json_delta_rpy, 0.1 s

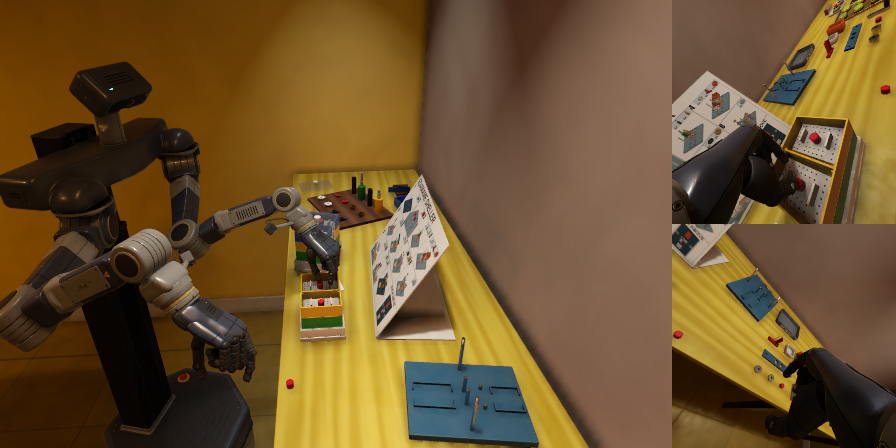R 546 -506 242, 3 -24 -97, 99 14 -1, 39, tips 15 9 124, 15 84 125, 6 43 74, -10 40 66, -22 39 60. L 601 -33 118, 8 -4 -100, -91 41 -9, 11, tips 16 -28 124, 15 -65 126, 7 -42 68, -10 -40 61, -21 -39 55. Base. Camera 847 -990 795, -19 87 -46, 98 20 -2

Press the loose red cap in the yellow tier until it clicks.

{"left": {"position": {"x": 0.2, "y": -0.3, "z": -3.5}, "grip": 0.12, "little": {"little_x": -0.4, "little_y": 0.3, "little_z": 1.3}}}
